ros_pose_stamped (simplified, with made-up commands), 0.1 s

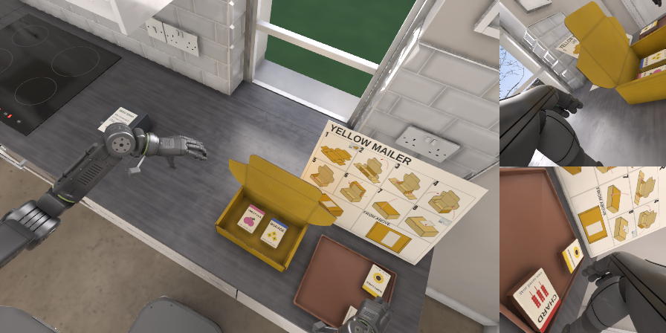R 408 -499 89, -6 -49 -87, 99 -12 -1, 81, tips 12 -8 104, 18 86 105, 3 86 106, -11 86 102, -23 85 87. L 574 110 136, 21 -28 -94, -56 75 -34, 81, tips 13 10 103, 18 -88 105, 4 -89 105, -10 -90 102, -24 -88 85. Base. Camera 263 -199 844, 47 17 -87, 43 -90 5
right_pose: {position: {x: 0.4080, y: -0.4986, z: 0.0895}, orientation: {x: 0.722, y: 0.643, z: -0.193, w: 0.168}}
right_gripper: {position: 0.0806}
right_thumb: {thumb_x: 0.0122, thumb_y: -0.0075, thumb_z: 0.1041}
right_index: {index_x: 0.0176, index_y: 0.0859, index_z: 0.1053}
right_middle: {middle_x: 0.0030, middle_y: 0.0859, middle_z: 0.1055}
right_ring: {ring_x: -0.0105, ring_y: 0.0856, ring_z: 0.1022}
right_little: {little_x: -0.0231, little_y: 0.0852, little_z: 0.0873}
left_pose: {position: {x: 0.5738, y: 0.1103, z: 0.1355}, orientation: {x: -0.311, y: 0.934, z: -0.166, w: 0.055}}
left_gripper: {position: 0.0806}
left_thumb: {thumb_x: 0.0127, thumb_y: 0.0104, thumb_z: 0.1030}
left_index: {index_x: 0.0177, index_y: -0.0879, index_z: 0.1047}
left_middle: {middle_x: 0.0037, middle_y: -0.0893, middle_z: 0.1052}
left_ring: {ring_x: -0.0103, ring_y: -0.0902, ring_z: 0.1020}
left_little: {little_x: -0.0240, little_y: -0.0885, little_z: 0.0854}
base: {forward: 0.0000, left: 0.0000, turn_left: 0.000}

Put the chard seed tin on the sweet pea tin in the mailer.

right_pose: {position: {x: 0.4074, y: -0.5013, z: 0.0800}, orientation: {x: 0.729, y: 0.635, z: -0.195, w: 0.166}}
right_gripper: {position: 0.0803}
right_thumb: {thumb_x: 0.0123, thumb_y: -0.0067, thumb_z: 0.1045}
right_index: {index_x: 0.0175, index_y: 0.0859, index_z: 0.1055}
right_middle: {middle_x: 0.0031, middle_y: 0.0856, middle_z: 0.1055}
right_ring: {ring_x: -0.0105, ring_y: 0.0860, ring_z: 0.1021}
right_little: {little_x: -0.0230, little_y: 0.0852, little_z: 0.0875}
left_pose: {position: {x: 0.5739, y: 0.1101, z: 0.1354}, orientation: {x: -0.311, y: 0.934, z: -0.166, w: 0.055}}
left_thumb: {thumb_x: 0.0129, thumb_y: 0.0105, thumb_z: 0.1028}
left_index: {index_x: 0.0177, index_y: -0.0888, index_z: 0.1039}
left_middle: {middle_x: 0.0038, middle_y: -0.0896, middle_z: 0.1046}
left_ring: {ring_x: -0.0102, ring_y: -0.0900, ring_z: 0.1017}
left_little: {little_x: -0.0241, little_y: -0.0886, little_z: 0.0856}
